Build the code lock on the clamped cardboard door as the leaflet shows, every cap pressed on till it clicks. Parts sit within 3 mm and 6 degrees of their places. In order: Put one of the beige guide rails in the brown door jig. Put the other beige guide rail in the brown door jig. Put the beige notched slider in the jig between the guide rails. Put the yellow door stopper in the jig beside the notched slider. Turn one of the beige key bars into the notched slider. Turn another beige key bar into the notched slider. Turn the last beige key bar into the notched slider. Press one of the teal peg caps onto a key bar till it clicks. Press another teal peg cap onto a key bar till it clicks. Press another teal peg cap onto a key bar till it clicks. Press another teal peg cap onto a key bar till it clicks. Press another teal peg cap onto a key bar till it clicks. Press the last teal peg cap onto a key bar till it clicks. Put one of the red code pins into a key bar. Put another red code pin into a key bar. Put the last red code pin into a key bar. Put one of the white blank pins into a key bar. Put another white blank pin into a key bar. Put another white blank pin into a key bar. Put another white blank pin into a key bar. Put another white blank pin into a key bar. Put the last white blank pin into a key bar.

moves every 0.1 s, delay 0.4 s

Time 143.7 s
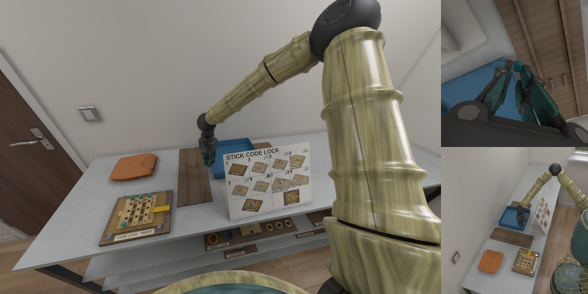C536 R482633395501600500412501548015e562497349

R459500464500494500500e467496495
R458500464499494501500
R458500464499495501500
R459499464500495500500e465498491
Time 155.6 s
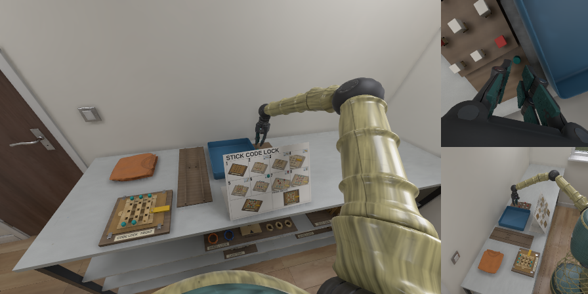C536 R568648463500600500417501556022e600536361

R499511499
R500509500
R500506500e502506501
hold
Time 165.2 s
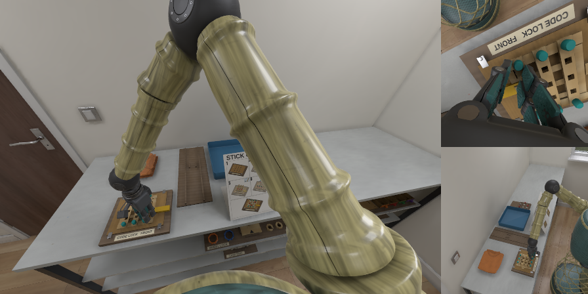C536 R421649333501600501413501549022e492495329

R523479529500487500500e544498522
R530485540500484500500
R535493544499483500500
R535497544500483500500e548512528
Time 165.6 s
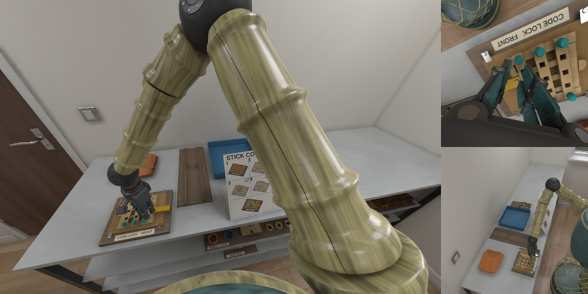C536 R422643335501600501411500546022e498492331

R534498543500482500500e548514525
R536499542500482500500e547515522
R538500542501482500500e547516519
R538500541501481500500e546516517
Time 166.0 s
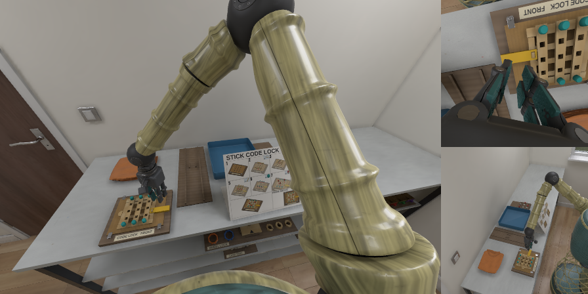C536 R434636350500600500403500525022e518493341

R537500539501481499500e545517515
R537500539500482499500
R539501537500482500500
R539500536501482500500e543516506
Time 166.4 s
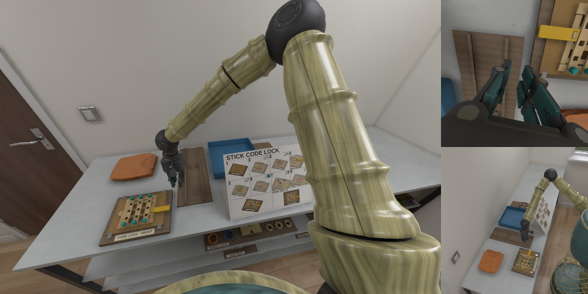C536 R450635369499600500400499498022e540499351

R540499535501481500500e542518505
R540500534500481499500e540518504
R541500534500482499500e538517502
R541500532501482500500e537516500
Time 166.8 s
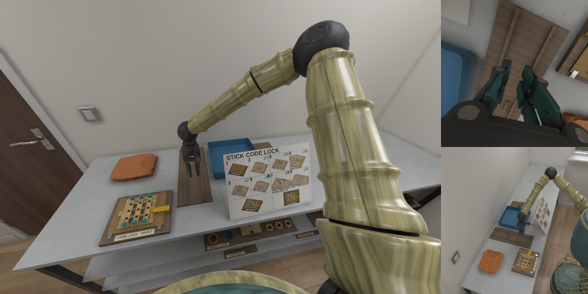C536 R467636385499600500405499470022e560507356

R542500531501481500500e536516498
R543499531500481499500e535517498
R543500531500482499500e533517497
R543500529500482500500e530516496
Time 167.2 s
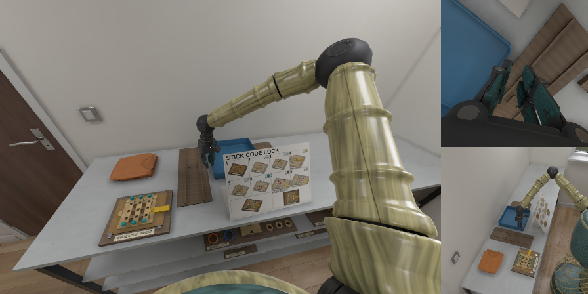C536 R485636400499600500417499445022e578515358

R545500528501481500500e531516494
R546499528501481500500e530516494
R547500527500482499500e527516494
R548500528500482499500e525515493
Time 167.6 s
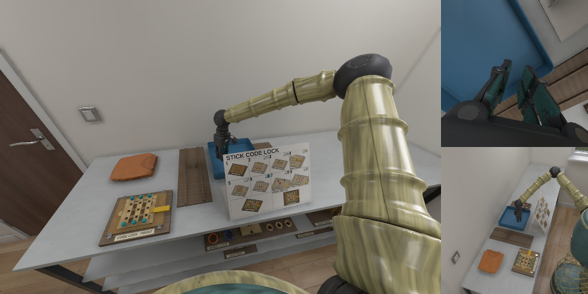C536 R503636414499600499436499424022e594523357

R548500527501481499500e524515493
R549499525501481500500e523514493
R549499524500482500500e521514493
R550500524500483499500e519514493
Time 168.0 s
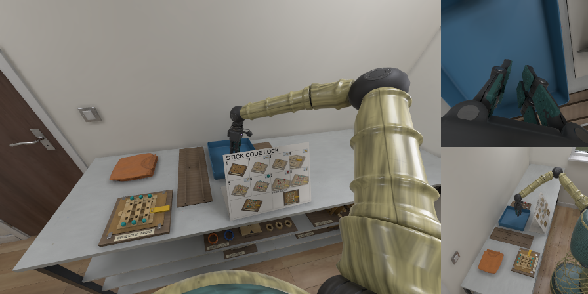C536 R523636426499600499459499409022e607530355

R548502523501483499500e517514494
R546504521501484499500e514513495
R539509517500487499500e510514498
R529513513500489499500
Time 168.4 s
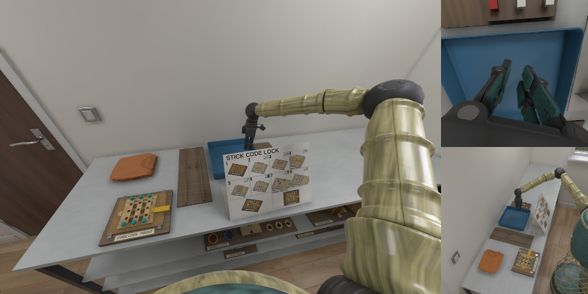C536 R545636437499600499486499401022e617536351

R517516508501492500500
R507516504501495500500
R501511501
R499507499
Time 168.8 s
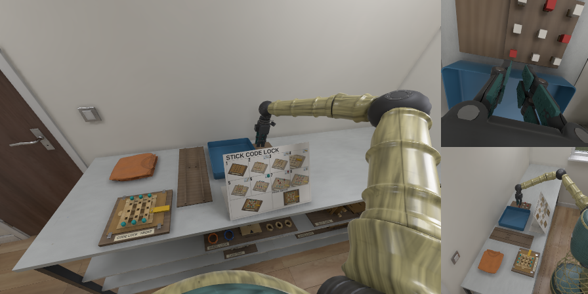C536 R564638446500600498509499400022e623543349

R499503499
hold
hold
hold
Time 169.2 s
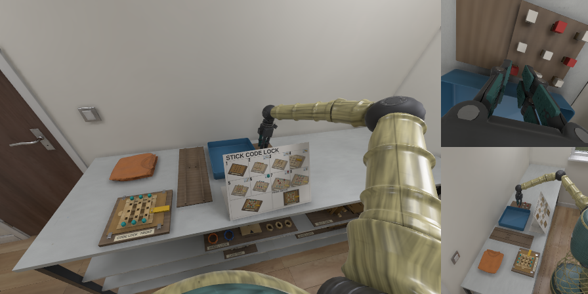C536 R570644449500600499518499402022e624546350

hold
hold
R498499499
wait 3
R499502499501499500500
